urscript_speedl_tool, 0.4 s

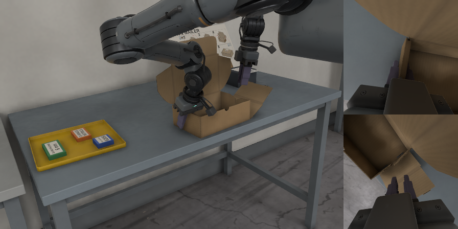R 255 359 1206, -16 99 1, -15 -3 99, 18. L 12 459 1057, -26 89 37, 82 0 58, 14. Base. Camera 1264, -2 37 93, 100 6 0

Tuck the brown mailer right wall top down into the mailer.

speedl(in_tool([-0.114, 0.092, -0.044, -0.20, 0.45, 1.37]), a=5) # right
rq_move(205) # right
speedl(in_tool([0.000, 0.000, 0.000, 0.00, 0.00, 0.00]), a=5) # left
rq_move(218) # left
set_base([0.000, 0.000, 0.000])
